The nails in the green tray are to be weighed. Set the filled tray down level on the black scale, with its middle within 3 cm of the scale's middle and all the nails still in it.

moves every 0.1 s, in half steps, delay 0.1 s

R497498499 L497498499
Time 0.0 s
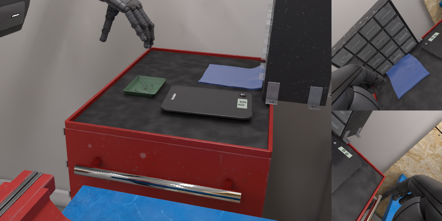C525 R482551442500600500597500476081t513490603i518589604m503590605r489590602l476588586e405501394 L488530556500600500403500524081t513510603i518411604m503410605r489410602l476412586e419493621

Rt500499500i500502500
Rt500493497i500508496m500505498r500502499
Rt498486492i500515491m500512493r500508496l500504497
Rt499483489i500518488m500516490r500515490l499508494
Rt498486489i500515489m500515489r500516489l498515487
Ri500511491m500511492l498516485
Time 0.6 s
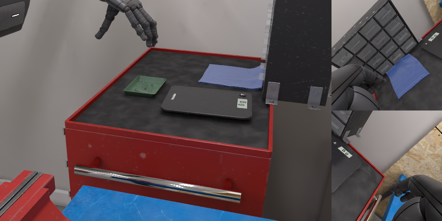C525 R482551442500600500597500476081t511475595i518602598m503603598r489601596l476592583e405501394 L488530556500600500403500524081t513510603i518411604m503410605r489410602l476412586e419493621

Ri500508492m500506495r500508494
Rt501499498i500506493
Rt503499499
R498502505t502502502i500490505m500495503r500495504l501497504
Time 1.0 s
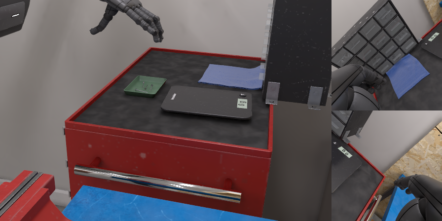C525 R482551442500600500597500476081t511469589i517611591m503611591r489611588l474605570e405501394 L488530556500600500403500524081t513510603i518411604m503410605r489410602l476412586e419493621

R498508520t501504504i500490507m500494504l501496505
R500514538i500493505m500495504r500494504l501495505
R503524563499500498500t500503503i500497502m500495504r500495504l501496504 L496500501
R505532583
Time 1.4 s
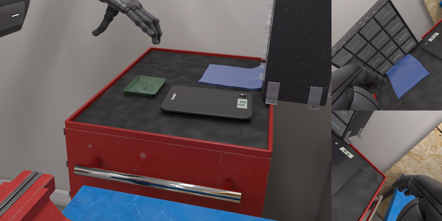C525 R482552445500600500597500476081t512473593i517602596m503605595r489605593l476600576e408501396 L488530556500600500403500524081t513510603i518411604m503410605r489410602l476412586e419493621

R506542604t500502502e572482568
R508546616501500497500t500503501r500499500e577476583
R509550624t500502501e581482595
R508550626501500496500t500508504i500494503m500497502
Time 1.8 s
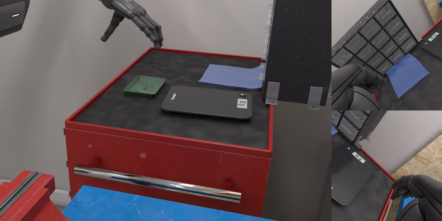C525 R484559461501600499597499476081t513475595i517601597m503602597r489602595l476599577e420498408 L488530556500600500403500524081t513510603i518411604m503410605r489410602l476412586e419493622

R506552629t500499500i501500500m500499500e578496611
R506552627t500504502i500497502m500498501e571494619 L497498499
R506552627t500498499i500503499m500501500
R507552625501500496500i500502499m500501500
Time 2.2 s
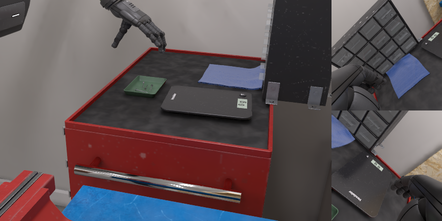C525 R486567482502600499597498476081t513479597i518599598m503600598r489602595l476598577e432497426 L488530556500600500403500524081t513510603i518411604m503410605r489410602l476412586e419493622

R507552618
R506554604
R503552582
R501548557
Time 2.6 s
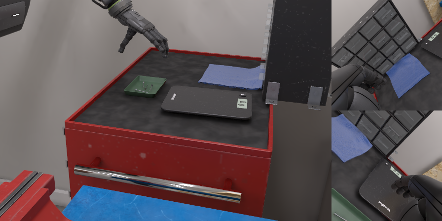C525 R487576500503600499597497476081t513478596i518601597m503602598r489602595l476598577e440503442 L488530556500600500403500524081t513510603i518411604m503410605r489410602l476412586e419493621

R498542532
R499532515e512532517
R498520505499498498500e508526506
hold
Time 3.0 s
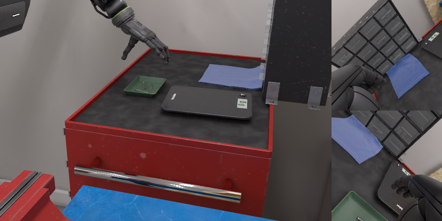C525 R488583506503600499597497476081t513478596i518601597m503602598r489602595l476598577e442507446 L488530556500600500403500524081t513510603i518411604m503410605r489410602l476412586e419493621

hold
R497500497
hold
hold
hold
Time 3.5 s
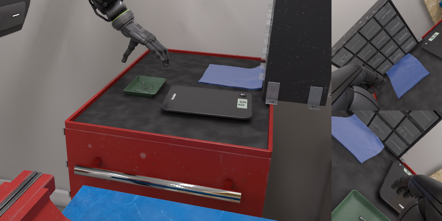C525 R488583506504600499597496476081t513478596i518601597m503602598r489602595l476598577e442508446 L488530556500600500403500524081t513510603i518411604m503410605r489410602l476412586e419493621

hold
R497498497
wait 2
R497500497
R497510497
R497524497501502497500
R498540494e509536501
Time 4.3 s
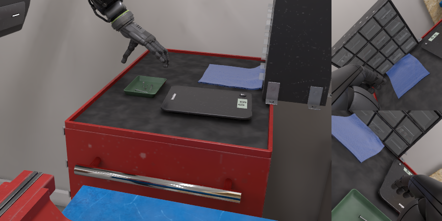C525 R488585506504600499597496476081t513478596i518601597m503602598r489602595l476598577e442509446 L488530556500600500403500524081t513510603i518411604m503410605r489410602l476412586e419493621

R498552494e511548501
R498558494e511560494
R499556496e509554501
R497548497e507548502
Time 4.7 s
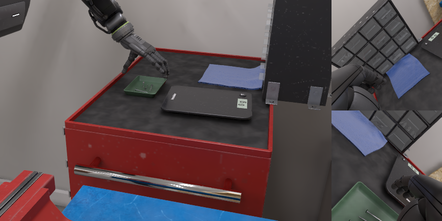C525 R488593505505600499597495476081t513478596i518601597m503602598r489602595l476598577e444517446 L488530556500600500403500524081t513510603i518411604m503410605r489410602l476412586e419493621

R497538499e505540502
R497526499e504534499
R497518499
hold
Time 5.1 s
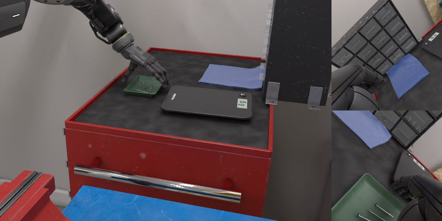C525 R488599505505600499597495476081t513478596i518601597m503602598r489602595l476598577e444522445 L488530556500600500403500524081t513510603i518411604m503410605r489410602l476412586e419493621

hold
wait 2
Rt500502501i500497502m500497502r500498502l500498502
Rt500505503i500495503m500495503r500496503l500496503
Ri500495503m500495503r500495503l500496504
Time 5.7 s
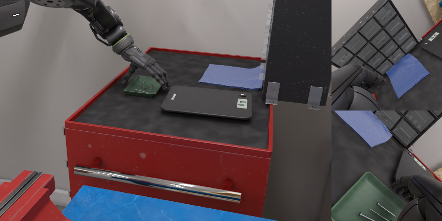C525 R488599505505600499597495476081t513478597i518600598m503600599r489601595l476598578e444523445 L488530556500600500403500524081t513510603i518411604m503410605r489410602l476412586e419493622

Ri500495503m500495503r500495503l500496504
Rt500502501i500496503m500495503r500495503l500495504
Ri500496503m500495503r500496503
Rt500502501i500495503m500495503r500495503l501494504
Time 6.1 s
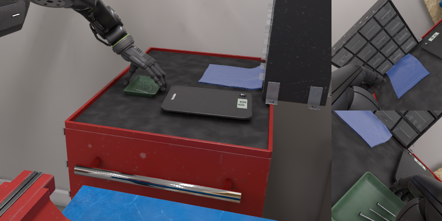C525 R488599505505600499597495476081t513483600i518594602m503594603r490595599l476592583e444523445 L488530556500600500403500524081t513510603i518411604m503410605r489410602l476412586e419493622

Rt500503502i500493503m500495502r500495502
Rt500503502i500493502m500495501r500494501l500496502
Rt500504502m500495500r500495501l500497502
Rt501500500i500501500m500495500r500494500
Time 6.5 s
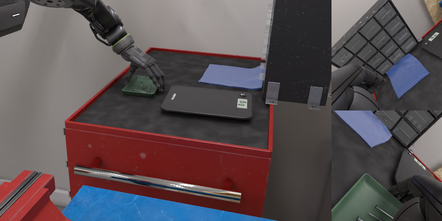C525 R488599505505600499597495476081t512485601i518588604m503588605r490588602l477586587e444523445 L488530556500600500403500524081t513510603i518411604m503410605r489410602l476412586e419493622

Ri500503499m500495500r500494500l500501500
Rt500500499i500503499m500495500r499500500l500499501
Rt499508502i500499500m500499500r500499500l500497501
Rt498517505i500494502m500499500r500498501
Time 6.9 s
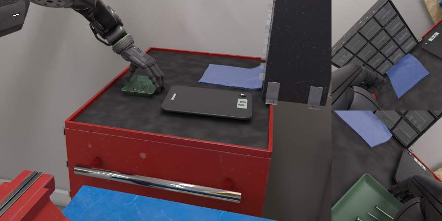C525 R488599505505600499597495476081t513484600i518591603m503583605r489585602l476585587e444523445 L488530556500600500403500524081t513510603i518411604m503410605r489410602l476412586e419493622

Rt499524505i500490503m500496500
Ri500490503m500493501r500495501
R497494497t500521504m500492501
R497488499
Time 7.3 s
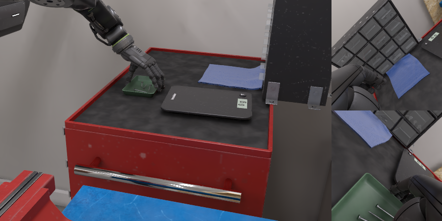C525 R488599505505600499597495476081t513489603i518589604m503586605r489587602l476582588e444523445 L488530556500600500403500524081t513510603i518411604m503410605r489410602l476412586e419493622

R497476499t499519503
R497464499t499520503m501492500r501495501
R497456499e496464499
R497452499e494450508
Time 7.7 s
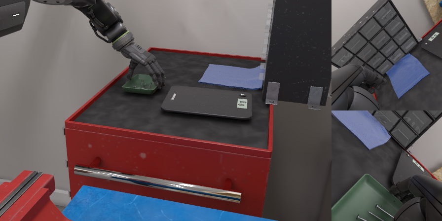C525 R488596505505600499597495475081t514489603i518590604m503586605r489587602l476582588e444520445 L488530556500600500403500524081t513510603i518411604m503410605r489410602l476412586e419493622

R497456499e493450511
R497462499t497518503i499488503m501490501e494462508
R497474499e496480501
hold
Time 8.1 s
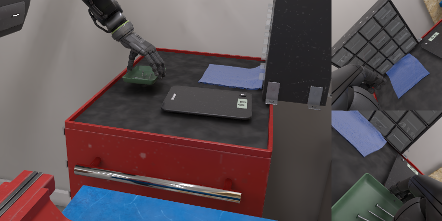C525 R488589505505600499597495476081t514489603i518590604m503586605r489587602l476582588e443513445 L488530556500600500403500524081t513510603i518411604m503410605r489410602l476412586e419493621

hold
hold
hold
R506498492t496519503
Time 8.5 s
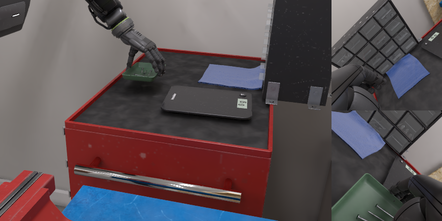C525 R488588505505600499597495476081t514488603i518589604m503586606r489587602l476582588e443512445 L488530556500600500403500524081t513510603i518411604m503410605r489410602l476412586e419493621

R516498486
R532498476
R546498467
R562498458
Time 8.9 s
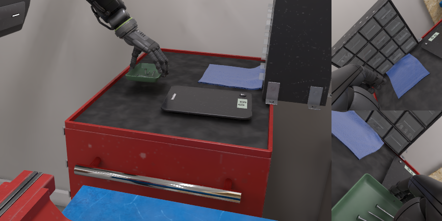C525 R492588503505600499597495476081t512488603i518589604m503586606r489587602l476582588e443513444 L488530556500600500403500524081t513510603i518411604m503410605r489410602l476412586e419493621

R575498449500502500500
R586498443
R593498438
R597498437
